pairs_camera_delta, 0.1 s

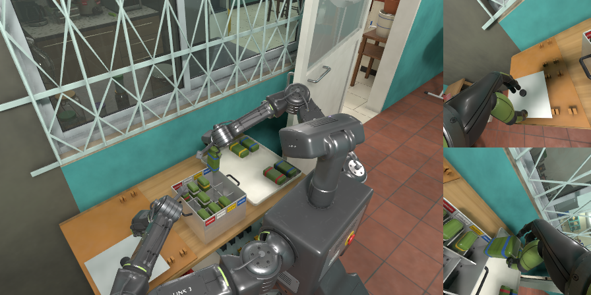R -31 15 1301, 22 53 82, -63 -56 54, 33, tips 16 14 124, 16 79 125, 6 45 63, -10 43 56, -22 42 51. L -235 285 1042, -1 78 63, 88 30 -36, 50, tips 15 -14 124, 24 -79 125, 7 -79 125, -10 -40 66, -22 -39 60. Base. Camera 1089, -1 -78 -62

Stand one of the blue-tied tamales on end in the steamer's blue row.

R: position x=-4 y=+6 z=-8 rotation rx=+0.0 ry=+0.2 rz=+0.3 grip=-15 thumb thumb_x=+0 thumb_y=+9 thumb_z=-1 index index_x=+1 index_y=-8 index_z=-1 middle middle_x=+0 middle_y=+0 middle_z=+0 ring ring_x=+0 ring_y=+0 ring_z=+0 little little_x=+0 little_y=+0 little_z=+0 | L: position x=+0 y=+0 z=+0 rotation rx=+0.1 ry=+0.0 rz=+0.0 grip=-1 thumb thumb_x=+0 thumb_y=+0 thumb_z=+0 index index_x=+0 index_y=+0 index_z=+0 middle middle_x=+0 middle_y=+0 middle_z=+0 ring ring_x=+0 ring_y=+0 ring_z=+0 little little_x=+1 little_y=+0 little_z=-1 | base forward=+0 left=+0 turn_left=+0.0
